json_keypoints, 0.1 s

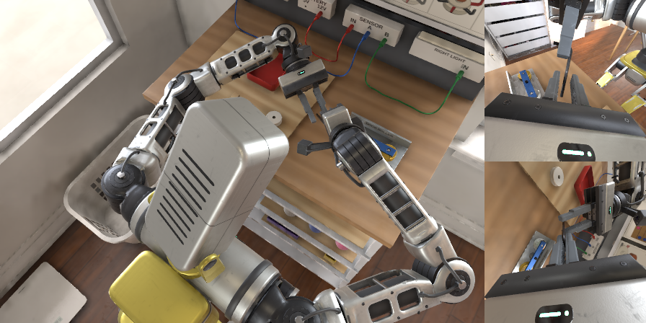R 454 -32 158, 54 54 -64, 23 64 74, 4. L 474 6 126, -46 -82 -35, -81 54 -22, 22. Base. Camera -25 -228 901, 33 34 -88, 63 -78 -7
{"right": {"points": [389.1, -97.6, 234.3, 451.7, -40.1, 148.7, 457.2, -24.7, 166.5]}, "left": {"points": [528.5, 104.6, 168.0, 456.9, 17.6, 121.7, 490.5, -5.0, 130.9]}, "base": [0.0, 0.0, 0.000]}

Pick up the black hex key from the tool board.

{"right": {"points": [389.1, -97.6, 234.2, 452.2, -38.7, 150.2, 456.7, -26.0, 164.9]}, "left": {"points": [529.7, 106.7, 169.0, 458.3, 19.7, 122.6, 491.9, -2.9, 132.0]}, "base": [-0.1, 0.0, 0.000]}
